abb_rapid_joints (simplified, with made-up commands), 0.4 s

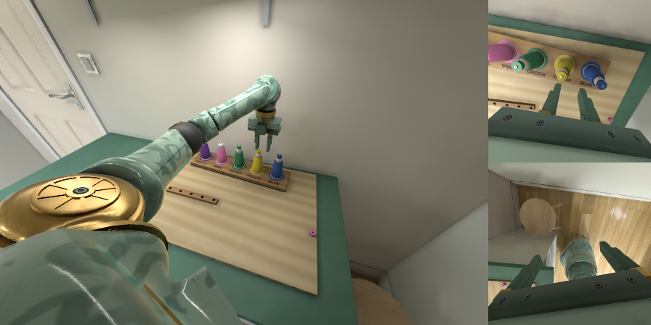R joints 105 74 -87 125 -124 119 -128, 388 -326 220, -1 0 -100, -65 -76 1, 110. L joints 74 49 -45 72 120 -139 93, 559 425 175, -1 0 -100, 44 -90 0, 33. Torso joints 299. Base. Head 48 39. Camera 139 64 546, 52 58 -63, 74 -67 0
T_ROB_R: MoveAbsJ [105.3,73.6,-87.1,125.2,-123.6,119.3,-128.1], v10, fine, tool0;
T_ROB_R: g_MoveTo 110.0;
T_ROB_L: MoveAbsJ [74.1,48.9,-45.3,72.5,119.6,-139.3,92.8], v10, fine, tool0;
T_ROB_L: g_MoveTo 32.9;
Set_torso [299.3];
Set_base [0.0,0.0,0.0];
Set_head [48.1,39.1];

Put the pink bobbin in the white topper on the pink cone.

T_ROB_L: MoveAbsJ [75.3,47.4,-52.4,87.1,126.3,-139.2,111.1], v300, fine, tool0;
Set_head [47.9,39.2];
